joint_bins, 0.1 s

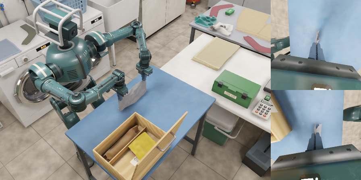R joints 90 -2 -94 93 92 -85 5, 347 101 938, -4 0 -100, -100 2 4, 3. L joints 86 81 -91 123 88 -87 -48, 346 344 938, -4 -1 -100, 100 0 -3, 3. Torso joints 397. Base. Camera 1146 -585 2084, -48 50 -72, 75 66 -4

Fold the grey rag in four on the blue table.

129 134 130 136 130 127 130 12 129 125 130 131 131 125 135 13 128 128 128 128
